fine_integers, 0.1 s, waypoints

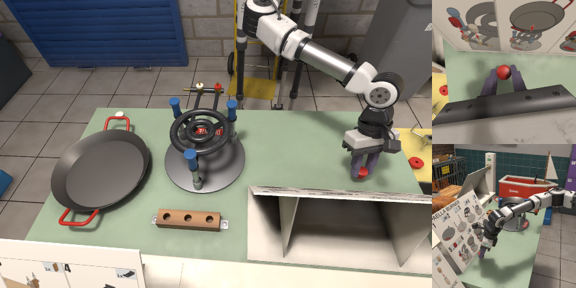R 911 132 41, 34 6 -94, 20 -98 1, 29. Base. Camera 1257 -210 616, -61 -7 -79, -3 100 -7
91114,13249,4053,-30522,-3186,-5382,2858,0,0,0

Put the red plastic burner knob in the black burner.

86347,6200,8533,-30943,-984,-5148,2022,65,22,3
